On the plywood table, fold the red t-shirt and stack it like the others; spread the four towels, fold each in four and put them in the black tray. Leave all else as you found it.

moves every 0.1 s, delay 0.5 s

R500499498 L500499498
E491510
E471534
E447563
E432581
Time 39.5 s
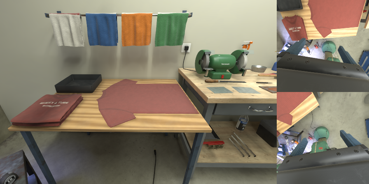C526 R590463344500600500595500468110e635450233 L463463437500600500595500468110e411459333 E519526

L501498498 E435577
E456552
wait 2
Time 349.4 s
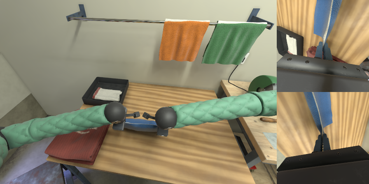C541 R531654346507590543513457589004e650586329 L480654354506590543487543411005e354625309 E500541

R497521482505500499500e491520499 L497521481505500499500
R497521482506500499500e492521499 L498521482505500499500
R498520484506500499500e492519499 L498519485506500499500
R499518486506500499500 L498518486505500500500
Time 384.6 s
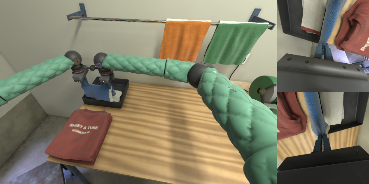C541 R453637417502599517514483598006e572578364 L412637423502598517485518403008e337589310 E500541

hold
hold
hold
hold
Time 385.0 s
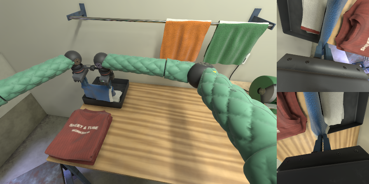C542 R453637417502599517514483598006e572578364 L412637423502598517485518403008e337589310 E500541

hold
hold
hold
hold
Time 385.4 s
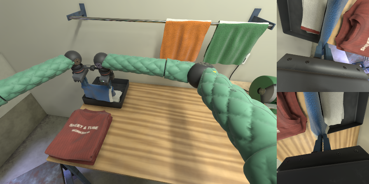C542 R453637417502599517514483598006e572578364 L412637423502598517485518403008e337589310 E500541

hold
hold
hold
R501501499e490501501 L501500499
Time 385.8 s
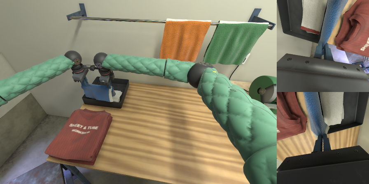C542 R453637417502599517514483598006e572578364 L412637423502598517485518403008e337589310 E500541

R500511499499500500500 L501512499499500500500e506505506
R500521498498501500500 L501525500498500500500
R500525498498501500500 L501529501497499500500
R500523500498500500500 L502527502497500500500
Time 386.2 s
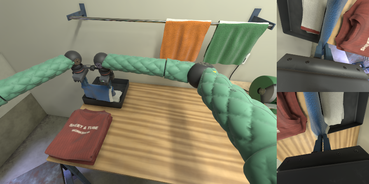C541 R453637417502599517514483598006e572578364 L412637423502598517485518403008e337589310 E500541

R501520500498500500500 L502525503497500501500
R502517501498500501500 L502523504
R502513504498500501500 L502518507498500501500
R503508507498500500500 L502514510498500500500
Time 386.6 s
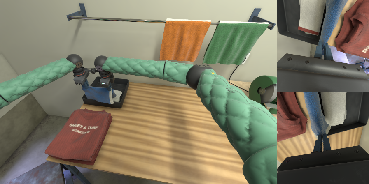C541 R453646417502599514515485598006e570581363 L412648423503599514486514402008e338592311 E500541

R503503511 L503509514498500500500
R503499516499500501500e486500500 L504505517
R504497521499500501500e484497501 L504501521499500501500
R505497524499500500500 L505500523
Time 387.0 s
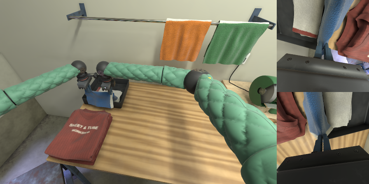C542 R453654418502599511515489598006e569586362 L412658426502599511485511402008e342596313 E500541

R505499524 L505500523
R505500524 L504500522
R505502524 L504500521
R505504524 L504500521
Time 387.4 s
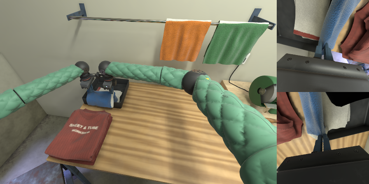C542 R454655425501600509515491598006e566586362 L413661434502600509485509402008e348598319 E500541

R505507524502500500500 L504502521e526501521
R505510523 L504505520501500500500e525502519
R504513522503500500500 L505507519502500500500
R504514519503500500500 L503509517503499500500
